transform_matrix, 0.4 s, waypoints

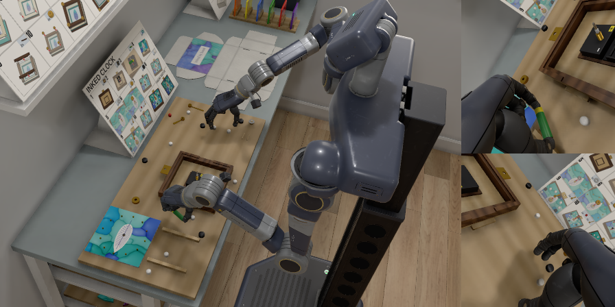R 432 -234 93, 0 0 -100, 91 42 0, 67, tips 15 6 125, 24 88 126, 6 88 126, -10 41 66, -21 39 59. L 443 161 80, 5 9 -99, -89 45 0, 29, tips 15 -16 124, 15 -76 125, 6 -45 63, -10 -42 56, -22 -42 51. Base. Camera 95 982 1330, 16 -65 -74, -95 -30 6
right matrix: -0.417 0.909 0.003 0.432 0.909 0.417 -0.003 -0.234 -0.005 0.002 -1.000 0.093; gripper: 0.067; thumb: 0.015 0.006 0.125; index: 0.024 0.088 0.126; middle: 0.006 0.088 0.126; ring: -0.010 0.041 0.066; little: -0.021 0.039 0.059
left matrix: -0.444 -0.895 0.046 0.443 -0.890 0.447 0.095 0.161 -0.105 0.001 -0.994 0.080; gripper: 0.029; thumb: 0.015 -0.016 0.124; index: 0.015 -0.076 0.125; middle: 0.006 -0.045 0.063; ring: -0.010 -0.042 0.056; little: -0.022 -0.042 0.051
base: 0.000 0.000 0.000

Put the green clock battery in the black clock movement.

right matrix: -0.417 0.909 0.004 0.432 0.909 0.417 -0.003 -0.234 -0.004 0.002 -1.000 0.093
left matrix: -0.782 -0.596 0.180 0.428 -0.581 0.803 0.133 0.092 -0.224 0.000 -0.975 0.080; gripper: 0.014; thumb: 0.016 -0.030 0.122; index: 0.016 -0.063 0.123; middle: 0.006 -0.045 0.062; ring: -0.011 -0.043 0.055; little: -0.021 -0.041 0.052
